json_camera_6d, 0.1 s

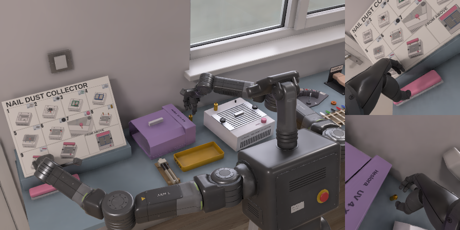R 89 -25 1841, 2 82 57, -44 -51 74, 35, tips 15 21 124, 24 72 125, 6 71 125, -10 41 66, -22 39 60. L -459 225 1472, -12 63 77, 42 73 -53, 58, tips 15 -10 124, 24 -83 125, 6 -83 125, -10 -40 66, -21 -39 59. Base. Camera 1099, -2 -82 -57
{"right": {"position": [0.089, -0.025, 1.841], "rotation": [-0.900, 0.260, -0.350, -0.435, -0.506, 0.745], "gripper": 0.035, "thumb": [0.015, 0.021, 0.124], "index": [0.024, 0.072, 0.125], "middle": [0.006, 0.071, 0.125], "ring": [-0.010, 0.041, 0.066], "little": [-0.022, 0.039, 0.060]}, "left": {"position": [-0.459, 0.225, 1.472], "rotation": [0.899, -0.261, 0.353, 0.422, 0.734, -0.532], "gripper": 0.058, "thumb": [0.015, -0.010, 0.124], "index": [0.024, -0.083, 0.125], "middle": [0.006, -0.083, 0.125], "ring": [-0.010, -0.040, 0.066], "little": [-0.021, -0.039, 0.059]}, "base": [0.000, 0.000, 0.000]}

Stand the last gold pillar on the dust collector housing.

{"right": {"position": [0.089, -0.003, 1.857], "rotation": [-0.900, 0.260, -0.349, -0.435, -0.506, 0.745], "gripper": 0.035, "thumb": [0.015, 0.021, 0.124], "index": [0.023, 0.071, 0.125], "middle": [0.005, 0.072, 0.125], "ring": [-0.010, 0.041, 0.066], "little": [-0.021, 0.039, 0.060]}, "left": {"position": [-0.459, 0.225, 1.472], "rotation": [0.899, -0.260, 0.353, 0.421, 0.734, -0.533], "gripper": 0.058, "thumb": [0.015, -0.010, 0.124], "index": [0.024, -0.083, 0.125], "middle": [0.006, -0.083, 0.125], "ring": [-0.010, -0.040, 0.066], "little": [-0.022, -0.039, 0.060]}, "base": [0.000, 0.000, 0.000]}
